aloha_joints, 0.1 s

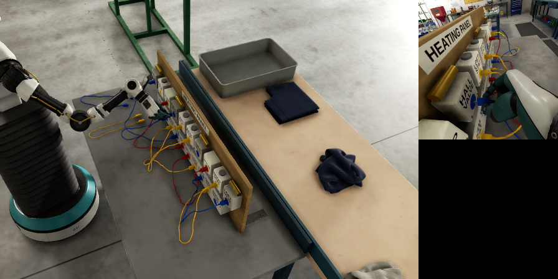R joints 33 37 79 -17 -85 119, 528 -635 198, 63 -34 -70, -47 -88 0, 2, tips 12 34 124, 19 58 125, 6 45 62, -10 42 56, -22 42 51. Torso joints 369. Base. Camera -304 -1784 1506, 49 49 -72, 74 -67 4
[0.569, 0.641, 1.380, -0.296, -1.481, 2.069, 0.02, 0.012, 0.034, 0.124, 0.019, 0.058, 0.125, 0.006, 0.045, 0.062, -0.010, 0.042, 0.056, -0.022, 0.042, 0.051, 0.369, 0.000, 0.000, 0.000]

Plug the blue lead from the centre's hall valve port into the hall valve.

[0.597, 0.619, 1.339, -0.335, -1.468, 2.074, 0.00, 0.017, 0.057, 0.115, 0.020, 0.037, 0.115, 0.006, 0.045, 0.062, -0.010, 0.042, 0.056, -0.022, 0.042, 0.051, 0.369, 0.000, 0.000, 0.000]
